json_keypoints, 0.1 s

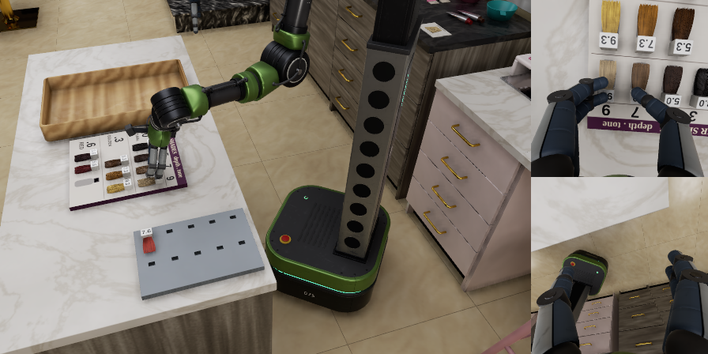R 661 -181 98, 2 1 -100, 47 -88 0, 126, tips 0 -75 146, 12 74 147, -12 74 147. L 378 584 48, 23 21 -95, 63 -77 -2, 32, tips 0 25 145, 12 -24 147, -12 -23 144. Base. Camera -257 1334 845, 29 -69 -67, -93 -38 0
{"right": {"points": [658.9, -182.2, 217.8, 626.9, -116.8, 97.6, 696.0, -245.5, 97.9], "thumb": [0.0, -74.8, 145.6], "index": [11.5, 73.6, 146.7], "middle": [-11.5, 73.6, 146.7]}, "left": {"points": [351.0, 559.0, 162.1, 394.5, 564.2, 47.4, 361.9, 604.1, 48.4], "thumb": [0.0, 25.2, 145.2], "index": [11.5, -23.9, 146.6], "middle": [-11.5, -22.9, 144.2]}, "base": [0.0, 0.0, 0.000]}

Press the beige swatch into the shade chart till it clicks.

{"right": {"points": [660.1, -180.5, 217.7, 628.0, -115.4, 97.4, 697.1, -244.1, 98.1]}, "left": {"points": [351.0, 558.0, 153.5, 396.1, 559.9, 39.1, 361.9, 601.7, 39.1], "thumb": [0.0, 25.9, 145.8], "index": [11.5, -24.0, 146.5], "middle": [-11.5, -26.9, 150.2]}, "base": [0.0, -0.1, 0.000]}
